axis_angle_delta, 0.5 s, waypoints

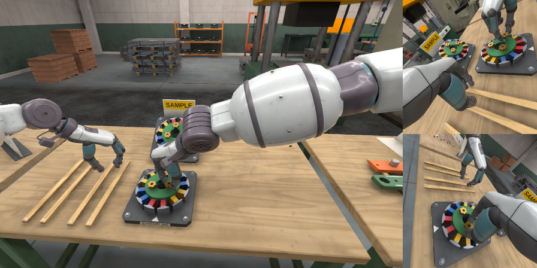R 643 135 88, -2 0 -100, 63 77 -2, 9, tips 21 36 153, 24 76 155, 9 56 79. L 719 371 76, 0 0 -100, -64 77 0, 31, tips 22 -32 153, 34 -83 155, 9 -84 154. Base. Head 4 32. Camera 237 6 519, 85 6 -53, 7 -100 0

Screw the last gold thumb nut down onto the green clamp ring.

right position: 0.1 0.0 0.0; rotation: 0.00 -0.01 -1.00 17.8; gripper: 0.0; thumb: 0.4 3.7 -1.4; index: 0.7 -3.4 -1.6; middle: 0.0 0.0 0.0
left position: 0.1 0.0 0.0; gripper: 3.1; thumb: 0.0 0.0 0.0; index: 0.0 0.0 0.0; middle: 0.0 0.0 0.0
base: 0.0 0.0 0.0
